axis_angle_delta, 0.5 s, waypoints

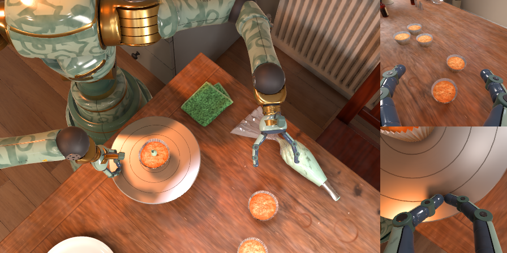R 320 99 95, 3 37 -93, 100 -7 0, 0, tips 0 -5 95, 0 6 96. L 353 447 201, 93 5 -36, 5 -100 0, 75, tips 0 43 96, 0 -43 97. Camera 606 264 1046, -37 1 -93, 4 100 -1

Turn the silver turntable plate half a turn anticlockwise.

right position: 5.7 5.4 -0.1; rotation: 0.76 0.06 -0.65 0.5; gripper: 0.9; thumb: 0.0 -0.6 0.2; index: 0.0 0.4 0.1
left position: 0.0 0.0 0.0; rotation: -0.99 0.03 -0.15 0.3; thumb: 0.0 0.1 0.0; index: 0.0 0.0 0.0
